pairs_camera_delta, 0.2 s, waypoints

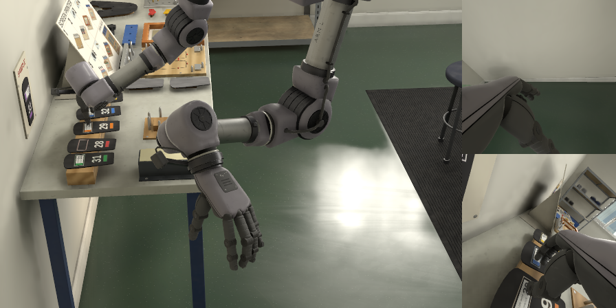R -424 -118 2096, 0 78 63, -10 -63 77, 41, tips 15 18 124, 23 75 125, 5 75 125, -11 40 66, -27 38 59. L -28 165 1242, -11 93 36, -70 -33 64, 96, tips 15 12 123, 26 -105 124, 5 -106 125, -16 -106 122, -40 -102 103. Base. Camera 1040, -1 -86 -52

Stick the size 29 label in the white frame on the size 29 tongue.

R: position x=+1 y=+5 z=+2 rotation rx=+0.0 ry=-0.1 rz=+0.0 thumb thumb_x=+0 thumb_y=+0 thumb_z=+0 index index_x=+0 index_y=+0 index_z=+0 middle middle_x=+0 middle_y=+0 middle_z=+0 ring ring_x=+0 ring_y=+0 ring_z=+0 little little_x=+0 little_y=+0 little_z=+0 | L: position x=+0 y=+0 z=+0 | base forward=+0 left=+0 turn_left=+0.0
